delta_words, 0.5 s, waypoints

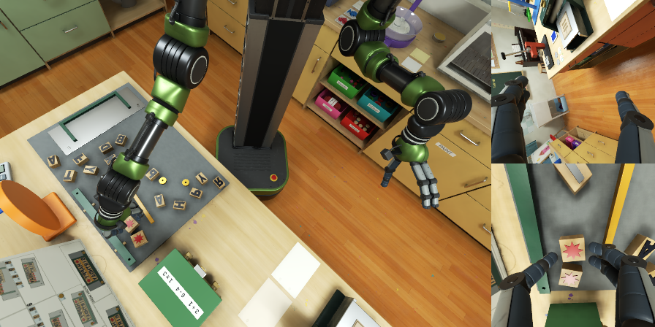R -300 820 137, 0 100 0, 65 0 76, 46, tips 0 -32 146, 12 31 147, -12 31 147. L 494 568 193, 15 62 -77, -11 78 61, 126, tips 0 75 145, 12 -74 147, -12 -74 147. Base. Camera 869, 10 91 41, 99 -10 0

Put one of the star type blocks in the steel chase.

R down 21 tipaway 0 open 1t500499500i500501500m500501500 L right 0 tipaway 0i500500500m500500500 B500500500
